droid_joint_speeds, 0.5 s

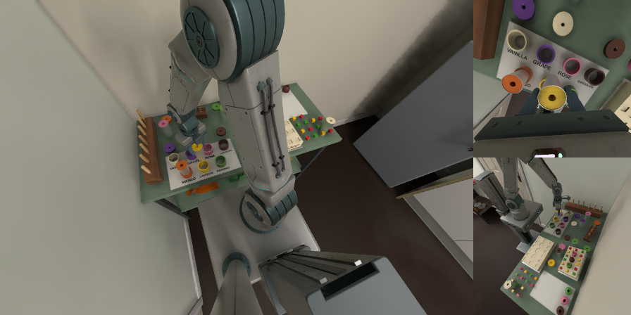R joints -18 18 8 130 -4 33 1, 394 159 144, 0 0 -100, 48 -88 0, 50. Torso joints 540. Base. Camera -15 128 733, 45 -17 -88, -35 -94 0

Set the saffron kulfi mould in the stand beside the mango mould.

[-0.05, -0.03, 0.01, 0.12, -0.01, -0.09, 0.07, 0.63, 0.000, 0.000, 0.000, 0.000]
